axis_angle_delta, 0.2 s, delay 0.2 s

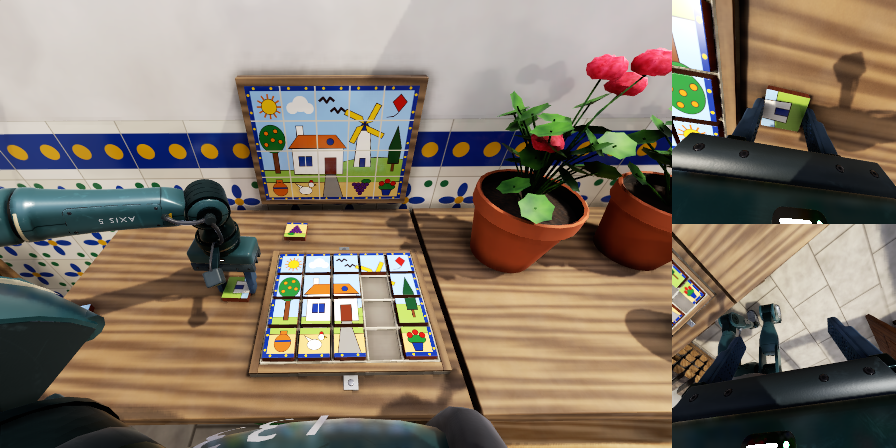R 303 -286 1081, 0 0 -100, 0 -100 0, 110. L 361 347 819, 1 1 -100, -34 94 0, 51. Base. Head 22 41. Camera 107 31 1296, 70 28 -66, 37 -93 0

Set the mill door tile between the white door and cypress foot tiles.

right position: 0.0 0.0 0.0
left position: 0.1 -0.5 1.6; rotation: -0.03 0.11 0.99 1.8; gripper: 4.3
base: 0.0 0.0 0.0
